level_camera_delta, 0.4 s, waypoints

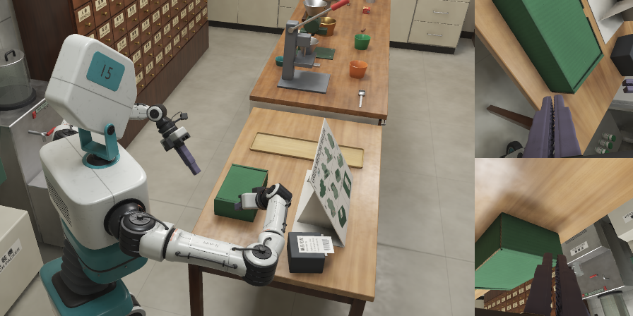R 32 1102 1276, -44 68 59, -89 -27 -36, 6. L -131 1092 1465, 56 74 -38, 54 -67 -51, 3. Base. Camera 2033, 1 58 82, 100 -2 0

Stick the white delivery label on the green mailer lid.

R500500500500501500502 L500501500499500499504 B507500492
